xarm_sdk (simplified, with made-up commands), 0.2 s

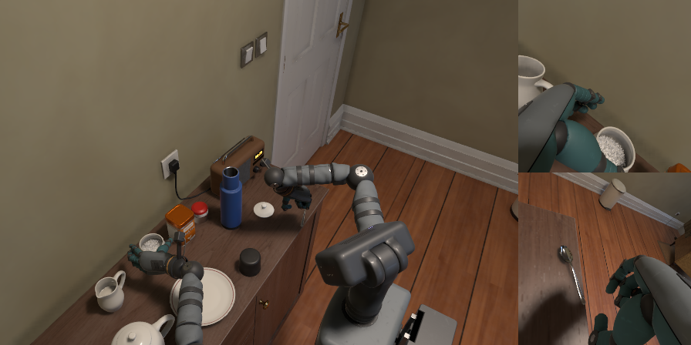R 393 -379 107, 0 0 -100, -56 -83 0, 17, tips 17 25 106, 17 69 107, 6 43 74, -10 40 66, -21 39 60. L 692 17 115, 66 -60 -45, -67 -74 0, 96, tips 15 12 123, 21 -106 124, 4 -106 125, -13 -107 122, -28 -104 102. Camera 39 518 1145, 36 -64 -68, -85 -52 4
right.set_servo_cartesian([392.6, -379.1, 107.3, -179.8, 0.1, -33.8])
right.set_gripper_position(147)
right.move_thumb(16.7, 24.7, 106.3)
right.move_index(17.3, 69.1, 107.2)
right.move_middle(6.0, 43.5, 74.1)
right.move_ring(-10.0, 40.1, 66.0)
right.move_little(-21.4, 39.1, 59.7)
left.set_servo_cartesian([691.9, 17.2, 115.1, -179.9, -63.3, -42.3])
left.set_gripper_position(850)
left.move_thumb(15.0, 12.0, 123.1)
left.move_index(21.1, -105.7, 124.2)
left.move_middle(4.0, -106.2, 125.3)
left.move_ring(-12.5, -106.9, 121.5)
left.move_little(-28.1, -104.4, 102.2)

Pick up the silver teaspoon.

right.set_servo_cartesian([387.6, -390.8, 96.5, -179.8, 0.2, -42.8])
right.move_thumb(17.2, 24.4, 106.9)
right.move_index(17.2, 69.2, 107.3)
right.move_middle(6.0, 43.2, 73.9)
right.move_ring(-10.1, 40.1, 66.6)
right.move_little(-21.0, 39.1, 60.3)
left.set_servo_cartesian([691.9, 17.4, 114.9, -180.0, -63.3, -42.3])
